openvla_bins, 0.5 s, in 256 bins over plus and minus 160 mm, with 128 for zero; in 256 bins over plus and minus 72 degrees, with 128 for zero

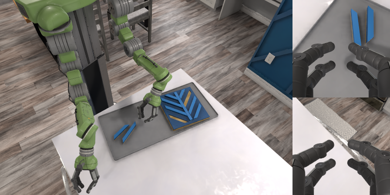R -266 393 942, -6 99 9, -100 -7 4, 22, tips 18 -19 147, 18 19 147, -18 18 146, -18 -18 147. L -9 113 1192, -38 88 28, -82 -46 34, 21, tips 18 19 146, 18 -19 147, -18 -18 147, -18 18 146. Base. Camera 1108, 1 -60 -80

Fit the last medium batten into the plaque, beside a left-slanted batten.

128 128 128 128 128 128 45 128 128 128 128 128 128 128 128 128 128 128 128 44 156 111 129 133 133 43 128 128 128 128 128 128 128 128 128 128 128 128 128 128 128
